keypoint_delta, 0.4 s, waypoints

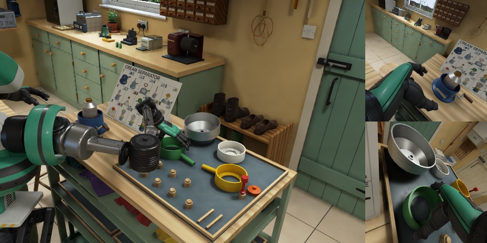R -20 696 1124, 0 100 0, 100 0 2, 96, tips 15 -20 118, 21 118 115, 4 121 115, -12 119 114, -28 115 94. L -607 567 1257, 81 58 11, 14 -1 -99, 86, tips 15 4 124, 24 -97 125, 6 -97 126, -10 -41 66, -22 -39 60. Base. Camera 738, 2 45 89, 100 -5 0

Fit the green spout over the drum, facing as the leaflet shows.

R499501500501500499501499499t500504502i500494504m500496503r500495503l500496503 L500500500500500495499500504t500501500m500500500r500500500l500500500 B500500500
